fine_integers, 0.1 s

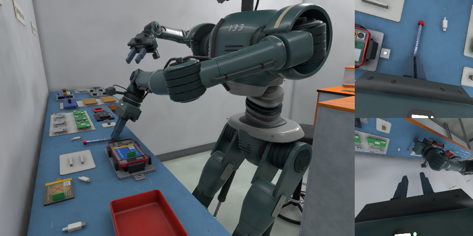R 330 -293 258, 62 53 -58, -65 76 1, 32. L 456 -141 16, 50 0 -87, 1 -100 1, 4. Base. Camera 592 629 290, -42 -86 -28, -90 44 -2
33036,-29253,25805,-7616,20807,4014,3192,45556,-14096,1570,30301,157,8150,427,0,0,0

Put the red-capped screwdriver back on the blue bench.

33034,-29253,25803,-7616,20806,4013,3192,45556,-14098,1588,30297,156,8163,1570,-10,5,2
